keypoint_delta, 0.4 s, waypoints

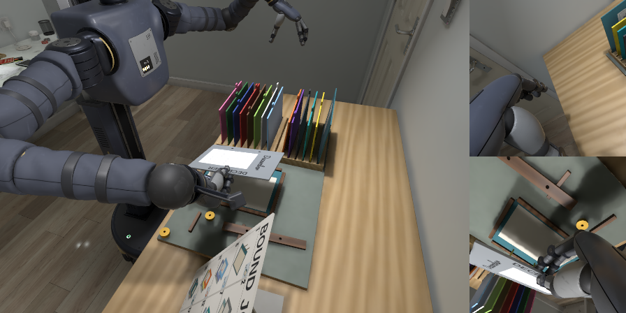R -31 437 447, 34 14 93, -5 99 -13, 0, tips 16 40 125, 28 52 125, 8 54 125, -10 40 60, -19 35 60. L 190 329 1038, 0 100 0, -96 0 29, 96, tips 15 12 123, 21 -106 124, 4 -106 125, -12 -107 122, -28 -104 102. Base. Camera 578, -1 65 76, 100 2 0

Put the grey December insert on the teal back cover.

R513531525493474503489474509t504537480i491485493m497483490r500500500l501500500 L500500500
